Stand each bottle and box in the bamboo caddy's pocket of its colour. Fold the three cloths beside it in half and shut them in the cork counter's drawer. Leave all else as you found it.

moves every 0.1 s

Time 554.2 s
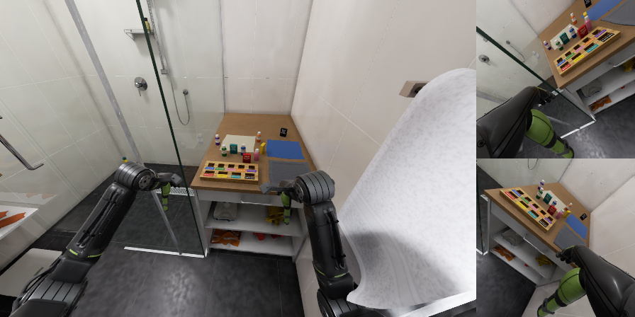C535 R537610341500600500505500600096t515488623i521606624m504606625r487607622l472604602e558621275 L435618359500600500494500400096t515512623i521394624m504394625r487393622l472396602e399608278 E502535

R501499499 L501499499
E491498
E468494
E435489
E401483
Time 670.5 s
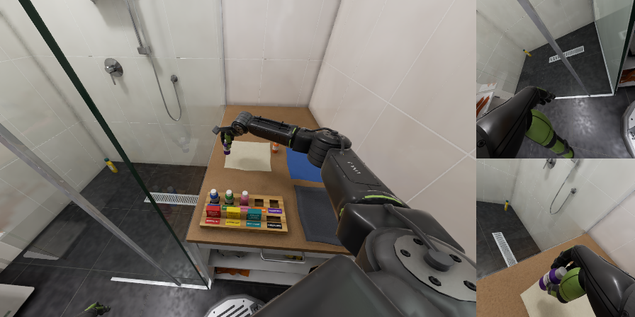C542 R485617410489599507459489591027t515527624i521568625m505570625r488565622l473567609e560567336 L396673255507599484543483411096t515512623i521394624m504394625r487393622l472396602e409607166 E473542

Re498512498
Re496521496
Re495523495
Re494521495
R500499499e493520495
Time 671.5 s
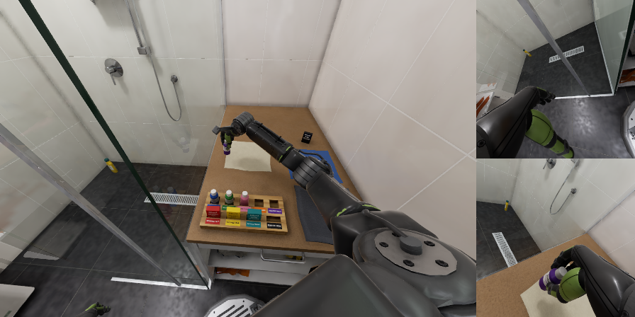C542 R485617410489599507459489591027t515527624i521568625m505570625r488565622l473567609e553587331 L396673255507599484543483411096t515512623i521394624m504394625r487393622l472396602e409607166 E473542

Re484518492
R500498499e483516492
Re481515492
Re484512493
R501499499
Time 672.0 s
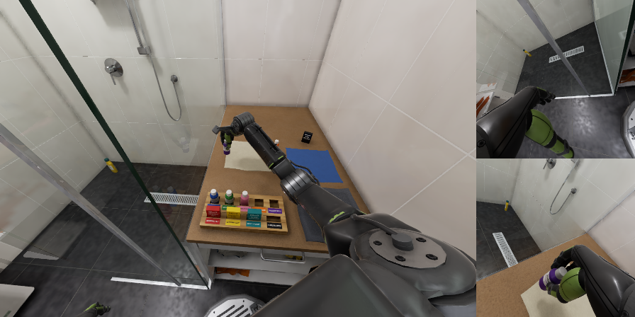C542 R485617410489599507459489591027t515527624i521568625m505570625r488565622l473567609e544596327 L397673255507599484543483411096t515512623i521394624m504394625r487393622l472396602e409607166 E473542

hold
hold
R507498493
R514497485500501500500
R521497477500502500500
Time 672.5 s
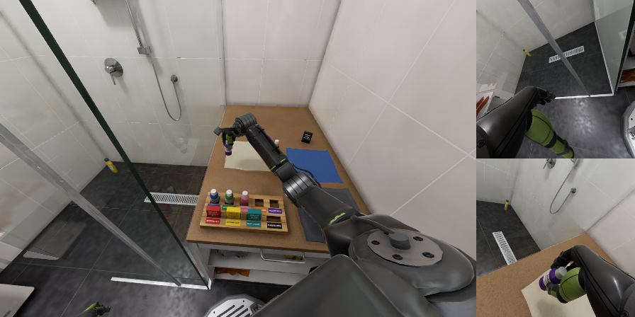C542 R488617407489599507460489591027t515527624i521568625m505570625r488565622l473567609e547598325 L397673255507599484543483411096t515512623i521394624m504394625r487393622l472396602e409607166 E473542

R526497473500503500500
R528498471500503500500
R528498470500503500500
R527497470499503500500
R526497471499502500500
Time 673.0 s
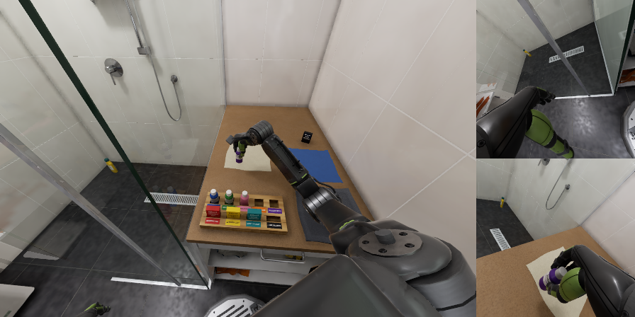C541 R502616392490599509465488593027t515527624i521568625m505570625r488565622l473567609e563606316 L396673255507599484543483411096t515512623i521394624m504394625r487393622l472396602e408607166 E473542

R527497471500502500500
R528497470500503500500
R527497470499503500500
R527498470499502500500
R527498471499502500500
